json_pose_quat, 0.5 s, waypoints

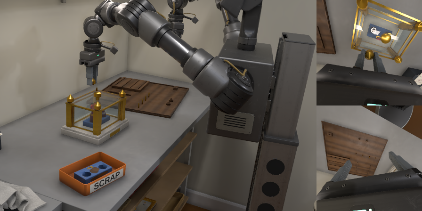R 366 -285 1082, 0 0 -100, -46 89 0, 110. L 607 43 982, -1 1 -100, 12 99 0, 24. Base. Camera 40 1338 1423, 21 -91 -35, -96 -25 8
{"right": {"position": [0.366, -0.285, 1.082], "rotation": [0.001, -0.238, 0.971, 0.002], "gripper": 0.110}, "left": {"position": [0.607, 0.043, 0.982], "rotation": [0.003, -0.061, -0.998, -0.002], "gripper": 0.024}, "base": [0.000, 0.000, 0.000]}

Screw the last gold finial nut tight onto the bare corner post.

{"left": {"position": [0.609, -0.008, 0.983], "rotation": [0.000, 0.065, -0.998, 0.000], "gripper": 0.018}}
